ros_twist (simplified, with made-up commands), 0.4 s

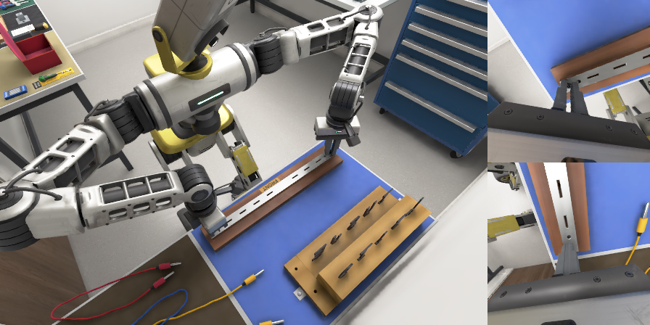R 314 -155 780, 1 0 -100, 100 7 1, 0. L 309 266 777, 1 0 -100, -57 -82 -1, 9. Base. Camera 631 -213 1439, -53 29 -79, 56 82 -7

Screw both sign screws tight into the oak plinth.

right_twist: {linear: {x: 0.000, y: -0.001, z: -0.003}, angular: {x: 0.00, y: -0.01, z: 0.00}}
right_gripper: {position: 0.000}
left_twist: {linear: {x: 0.000, y: 0.000, z: 0.000}, angular: {x: 0.00, y: 0.00, z: 0.00}}
left_gripper: {position: 0.000}
cmd_vel: {linear: {x: 0.000, y: 0.000}, angular: {z: 0.000}}
